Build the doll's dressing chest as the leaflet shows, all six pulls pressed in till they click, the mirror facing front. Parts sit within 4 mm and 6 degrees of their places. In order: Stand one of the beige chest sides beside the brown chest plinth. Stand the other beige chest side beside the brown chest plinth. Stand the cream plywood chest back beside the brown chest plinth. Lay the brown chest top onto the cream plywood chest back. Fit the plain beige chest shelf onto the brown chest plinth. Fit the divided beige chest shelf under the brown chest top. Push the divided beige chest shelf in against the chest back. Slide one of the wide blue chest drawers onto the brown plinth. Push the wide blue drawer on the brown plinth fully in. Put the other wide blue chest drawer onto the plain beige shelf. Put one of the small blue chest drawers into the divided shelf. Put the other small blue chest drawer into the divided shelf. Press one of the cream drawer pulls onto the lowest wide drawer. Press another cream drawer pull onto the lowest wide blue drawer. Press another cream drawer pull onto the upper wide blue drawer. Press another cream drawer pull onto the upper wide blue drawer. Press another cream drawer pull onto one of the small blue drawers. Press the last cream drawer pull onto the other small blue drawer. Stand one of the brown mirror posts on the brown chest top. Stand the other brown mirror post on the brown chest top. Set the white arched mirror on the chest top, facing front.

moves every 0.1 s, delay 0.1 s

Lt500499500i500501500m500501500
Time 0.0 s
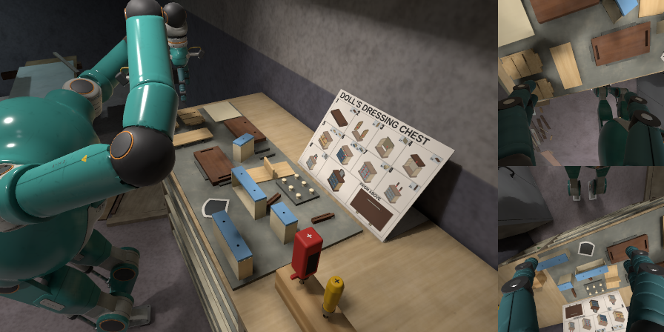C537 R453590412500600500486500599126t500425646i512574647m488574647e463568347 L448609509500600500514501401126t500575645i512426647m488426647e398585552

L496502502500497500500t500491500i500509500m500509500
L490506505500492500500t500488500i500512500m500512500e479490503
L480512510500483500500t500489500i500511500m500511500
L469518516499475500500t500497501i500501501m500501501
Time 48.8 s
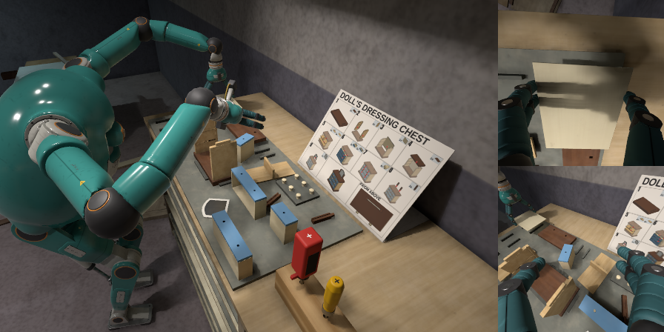C537 R497608457537555575589502455097t500442645i512557647m488557647e441602352 L469653587504600502592496540125t500573646i512431647m488431647e394578592

R494489512504497504500t500507500i500488500m500489500 L503464471501518485500
R492486516505496505500t500504500i500488500m500489500 L504454464502523482500
R490484520506494506500t500504500i500488500m500489500 L506449459503526479500
R490481522507494507500t500506500i500488500m500489500 L506447457505526478500
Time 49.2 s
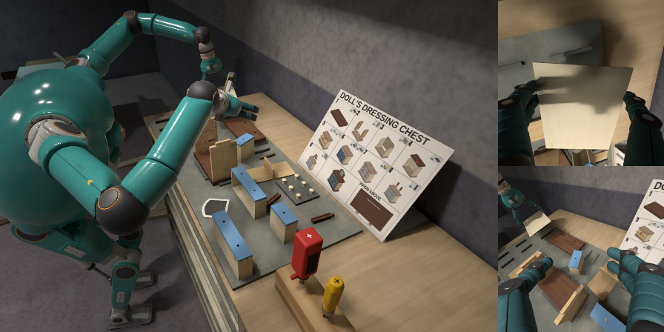C537 R494602464528552581592511461077t500450645i512543647m488544647e446604356 L472635573530595499595470508125t500573646i512431647m488431647e383573595

R489479524507494507500t500508500i500488500m500488500 L506447457508525478500e483495505
R488479525508493507500t500509500i500488500m500488500 L506449456510524478500
R488479525508493507500t500509500i500488500m500488500 L506453455511523478500
R489479524508493507500t500511500i500495500m500489500 L507456452513521477500
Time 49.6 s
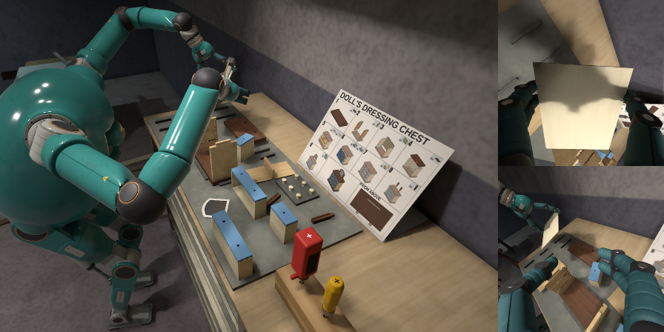C537 R488593474514544588593525473053t500459645i512529647m488531647e452606364 L475612553558581496577443470125t500573646i512431647m488431647e378570596

R488479524508493507500t500512500i500495500m500494500 L508460450515519477500
R489480523507494507500t500512500i500497500m500496500 L509463448516518478500
R490482521507495507500t500501499m500497499 L509466448516517478500e516489486
R492486518506495506500t500506498i500492498m500492498 L508469452515515480500
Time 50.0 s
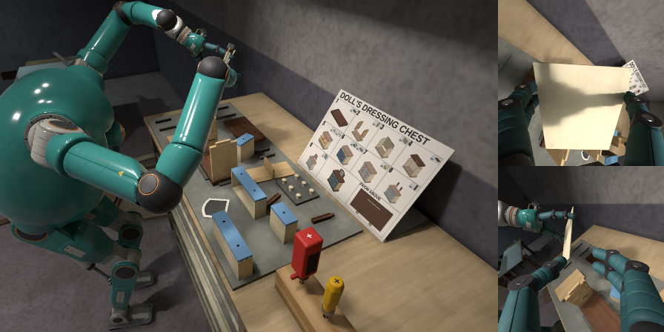C537 R483584484502536593592537485035t500472645i512524647m488524647e458607373 L480595531581559493543434438125t500573646i512431647m488431647e382564591

R494488514505496504500t500502500i500499500m500499500 L506474458513513482500
R495491510503497502500t500510499i500494499m500495499 L505480469510510486500
R497495506502498502500t500501501i500503501m500503501 L503488481506506491500
R499498503t500502500i500499500m500499500 L502494492503503496500
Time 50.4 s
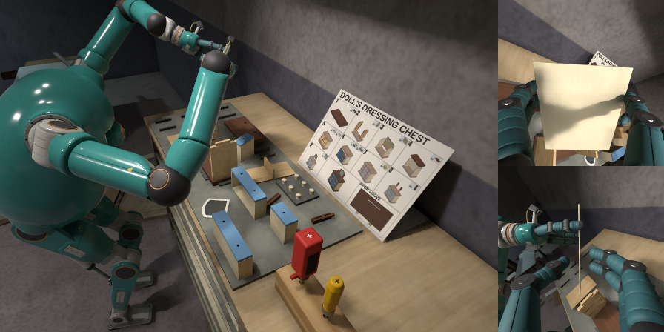C537 R481580489495531595591542491026t500477645i512520646m488520646e461608378 L482586517590543488519438423125t500573646i512431647m488431647e387560586

Rt500499501i500503501m500503501
Ri500502500 L500500500
hold
R500500500
Rm500501500
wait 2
R499501504500501500500
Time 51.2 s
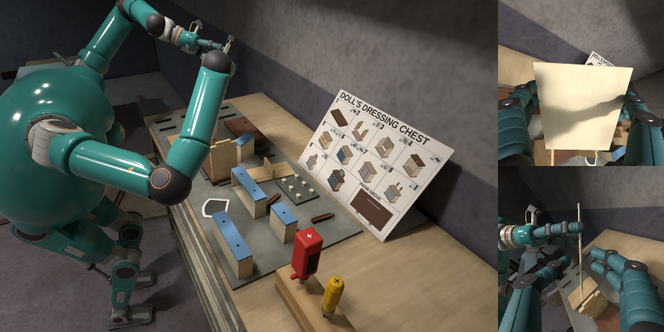C537 R481580489495531595590542491030t500476645i512523646m488523647e461608378 L482585516590542487518439423125t500573646i512431647m488431647e387560586

R498502508
R498504513500501500500
R498504515
R499504513
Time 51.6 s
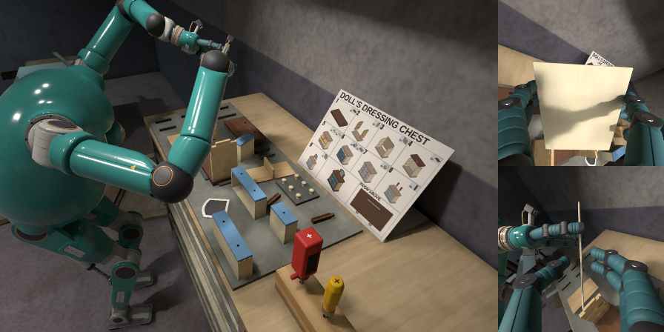C537 R480581494496531595590542490030t500476645i512523646m488523647e462608381 L482586516590542487518439423125t500573646i512431647m488431647e387560586

R499503510e502498504
R500502505
hold
R500500500
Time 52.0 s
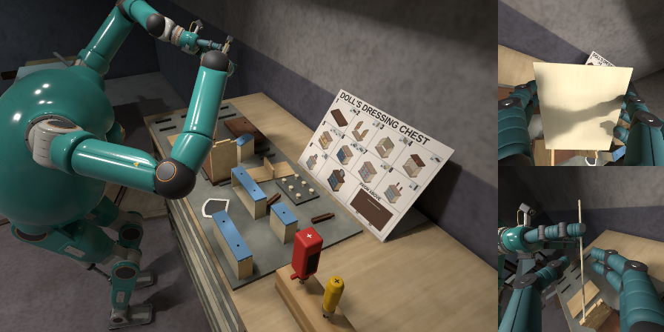C537 R480582496496531595590542490030t500476645i512523646m488523647e462607382 L482586516590542487518439423125t500573646i512431647m488431647e387560585

Rt500504500i500496500m500495500
Rt500505500i500495500
Rt500505500m500495500
Rt500505500i500495500m500494500
Rt500505500i500495500m500495500
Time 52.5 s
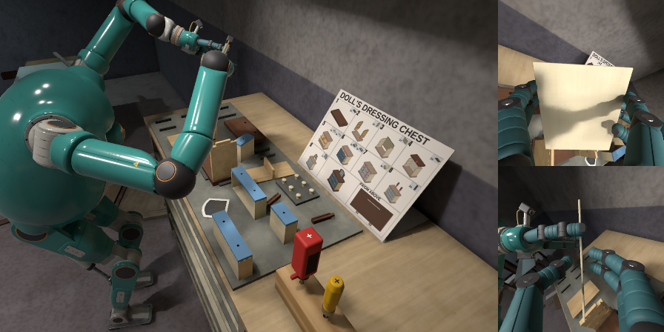C537 R480582496496531595590542490020t500481645i512518646m488518647e462607382 L482586516590542487518439423125t500573646i512431647m488431647e387560586

Rt500505500i500495500m500494500
Rt500505500i500495500m500494500
Rt500505500i500495500m500494500
Rt500505500i500495500m500494500
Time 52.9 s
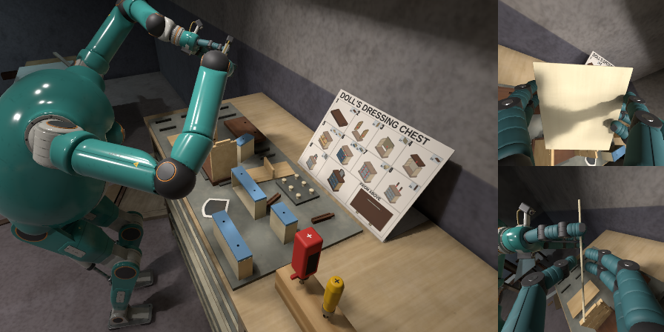C537 R480582496496531595590542490008t500487645i512513647m488511647e462607382 L482586516590542487518439423125t500573646i512431647m488431647e387560586

Rt500505500i500495500m500494500
Rt500505500i500495500
Rt500500499i500495500m500499499
Rt500507497i500495498m500493497
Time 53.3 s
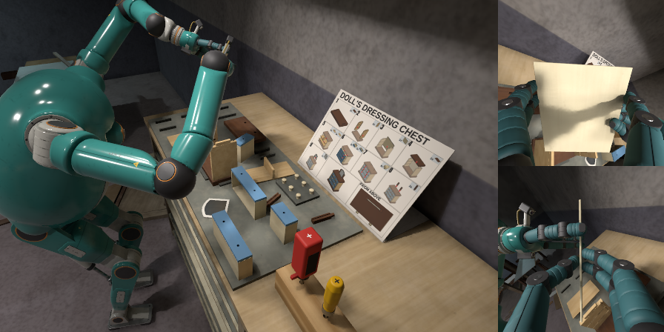C537 R480582496496531595590542490000t500490646i512508647m488507647e462607382 L482586516590542487518439423125t500573646i512431647m488431647e387560586

Rt500514493i500490495m500488494
Rt500520489i500487492m500484492
Rt500519490i500487493
Ri500487493
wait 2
Lt500493502i500505501m500506502
Lt500499500i500500501m500500501
Lt500501500i500498500m500498500
Lt500502499i500497500m500497500
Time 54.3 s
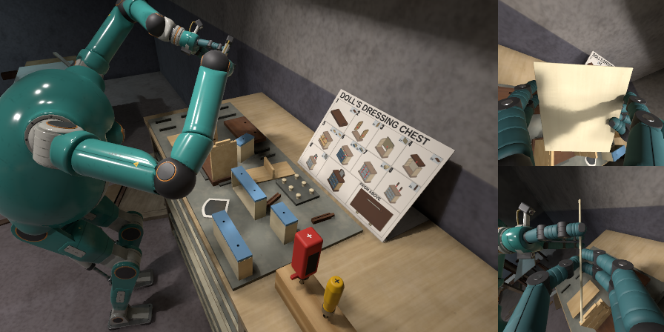C537 R480582497496531595590542490000t500492645i512507646m488506647e462607382 L482585516590542487518439423126t500574645i512430647m488430647e387560585

Lt500504499i500497500m500497500
Lt500508496i500492497m500491497
Lt500509495i500490495m500490495
Lt500506496i500492495
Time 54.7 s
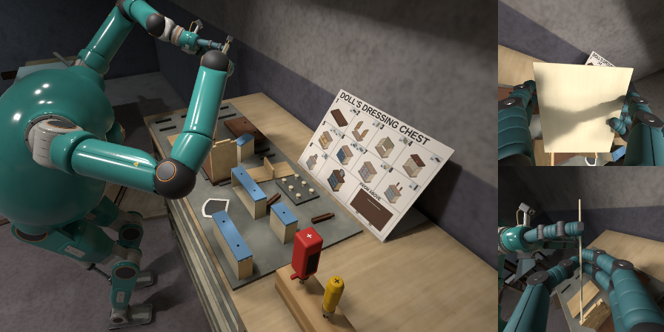C537 R480582496496531595590542490000t500492645i512507646m488506646e462607382 L482586516590542487518439423126t500580643i512424646m488423645e387560586

hold
hold
hold
hold
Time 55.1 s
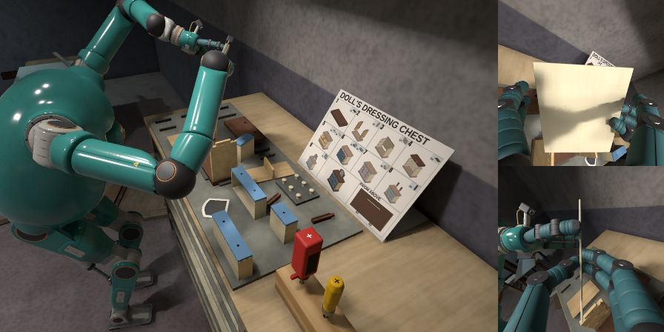C537 R480582496496531595590542490000t500492645i512507646m488506646e462607382 L482586516590542487518439423126t500584640i512418641m488417642e387560586

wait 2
L496498500
L490495501
L484493502
L482492503
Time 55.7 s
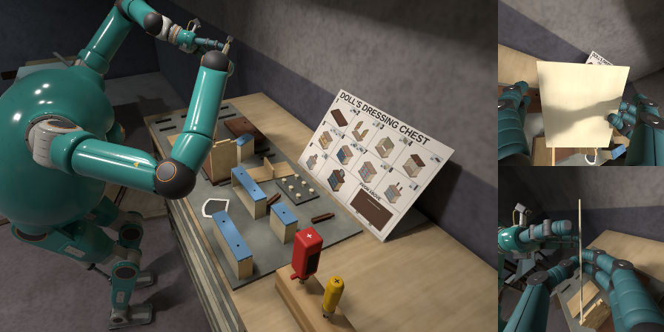C537 R480582496496531595590542490000t500492645i512507646m488506646e462607382 L478584517590542487518439423126t500584640i512418641m488417642e385560587

L487494502
L494497500
hold
L500500500
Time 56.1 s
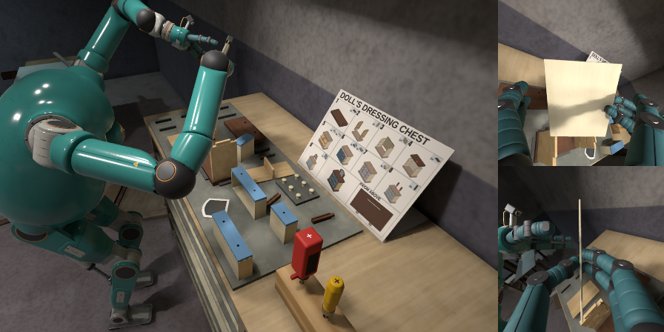C537 R480582496496531595590542490000t500492645i512507646m488506646e462607382 L475582517590542487518439423126t500584640i512418641m488417642e382560588

hold
R500499498499499499500 L499500501500501500500
R500497495495497496500 L496501501498502501500
R501495489490493491500 L491503504495504503500
R501493483484489487500 L485504508493506505500
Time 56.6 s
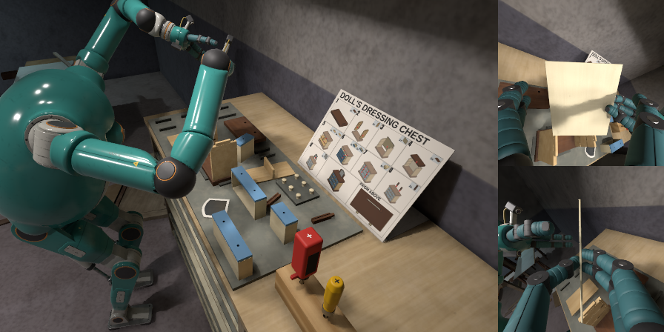C537 R480582495495536593592537491000t500492645i512507646m488506646e463604383 L474582517589543485517438424126t500584640i512418641m488417642e380562590

R501493480480486484500 L479507511490510507500
R501496480477483482500 L475511513486514510500
R502503483476481483500 L478518512484515512500
R502510486477479484500 L486526509484516513500
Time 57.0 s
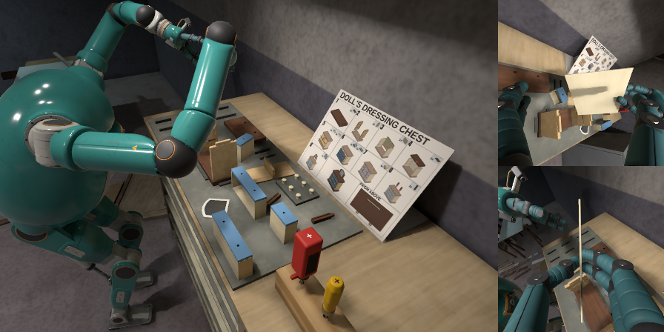C537 R481581486488563577599513505000t500492645i512507646m488506646e464591391 L464587522579549464514427433126t500584640i512418641m488417642e367571599

R502517489477478486500 L494534505485516514500
R503522491477477487500 L500537503485516515500
R502524493480479489500e501485522 L502536502486515514500
R501525495484484491500e499488511 L502531502488512511500
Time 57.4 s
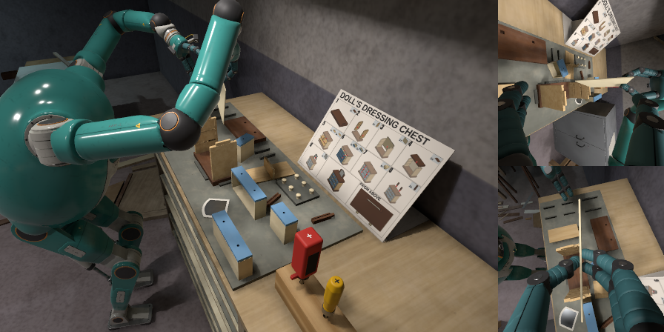C537 R481589481483587546593500536000t500492645i512507646m488506646e465584402 L461601524557552436517417447126t500584640i512417641m488417642e366576602

R501523496490490494500e500495504 L500523500491509508500
R500520498495495497500e501503499 L499515499494507506500
R500513500e501504497 L500508500497504503500
L500503500499502501500
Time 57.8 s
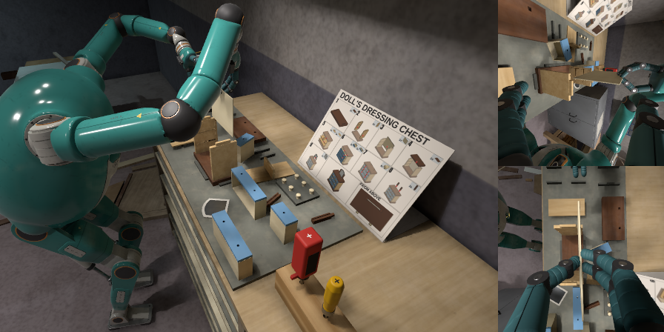C537 R482598479484593532588498548000t500492645i512507646m488506647e465583402 L461610524543549424520413455126t500584640i512417641m488417642e370578602

hold
L500500500
hold
hold
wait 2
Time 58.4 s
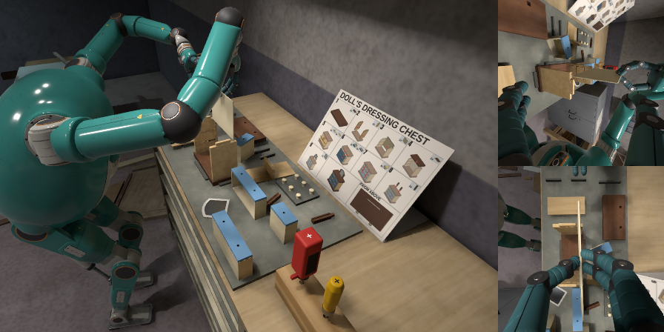C537 R482599479484593533588498548000t500492645i512507646m488506647e465583402 L461611524542549424520413455126t500584640i512417641m488417642e370578602

R500500500501501500500
R500500500502501499500
R500500500502501499500
R499500500502502498500
R499501500
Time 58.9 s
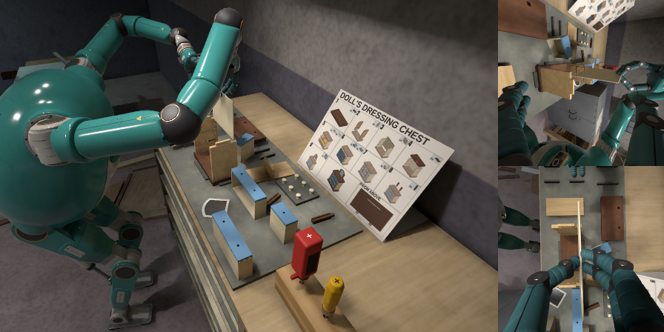C537 R482599479486593535589496546000t500492645i512507646m488506647e465584400 L461611524542549424520413455126t500584640i512417641m488417642e370578602

R500502500
R501503500
R500504500
R500504500
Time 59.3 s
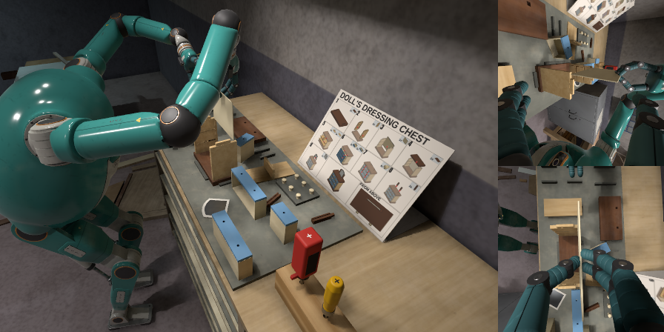C537 R482600479487592536589495545000t500492645i512507646m488506647e465585399 L461611524542549424520413455126t500584640i512417641m488417642e370578602

R500504500
R500504500
R500504500
R500503500
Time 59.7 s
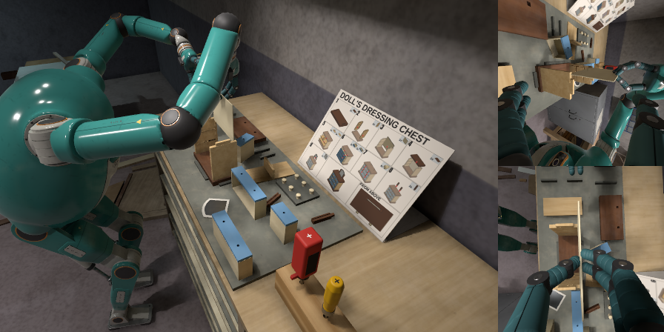C537 R482602479487592536589495545000t500492645i512507646m488506647e465586399 L461611524542549424520413455126t500584640i512417641m488417642e370578602

R500503500
R500503500
hold
hold
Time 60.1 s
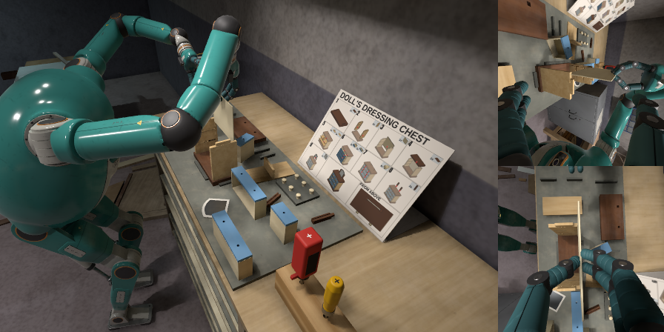C537 R482603480487592536589495545000t500492645i512507646m488506647e465586398 L461611524542549424520413455126t500584640i512417641m488417642e370578602

hold
R500506500
R500512500501500500500
R500516499
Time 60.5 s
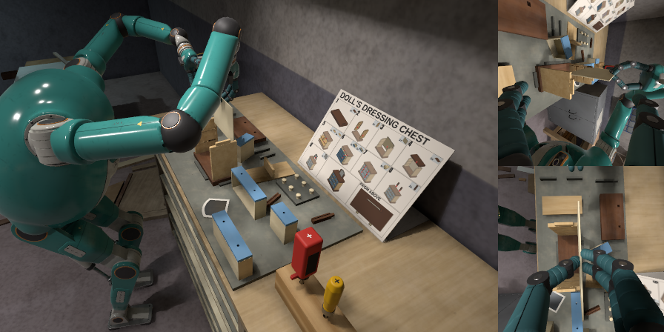C537 R482605480487592536589495545000t500492645i512507646m488506647e466588397 L461611524542549424520413455126t500584640i512417641m488417642e370578602

R500517499
R500519500
R499520501
R499520500
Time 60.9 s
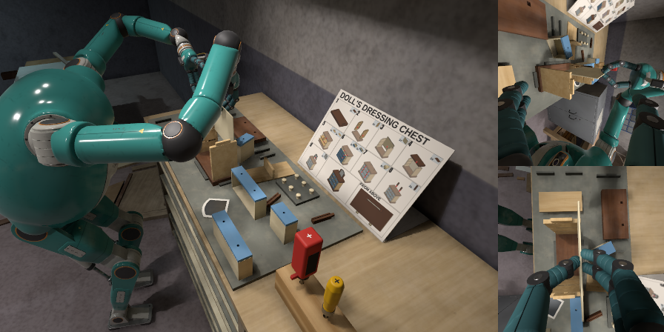C537 R482613480487592537589494545000t500492645i512507646m488506647e466593395 L461611524542549424520413455126t500584640i512417641m488417642e370578602

R500519500
R501519500
R500519500
R500519500
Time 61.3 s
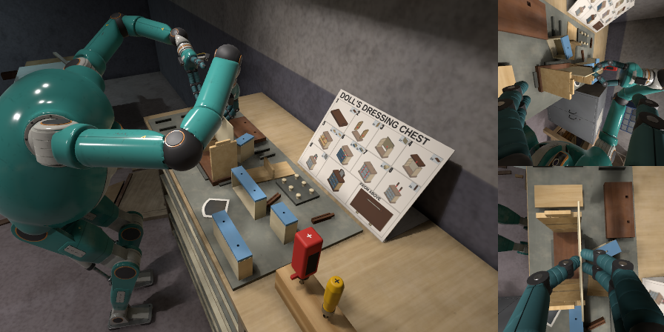C537 R482622480487592537589494545000t500492645i512507646m488506647e466597393 L461611524542549424520413455126t500584640i512417641m488417642e370578602

R500518499
R500516500
R500513500
R500510500
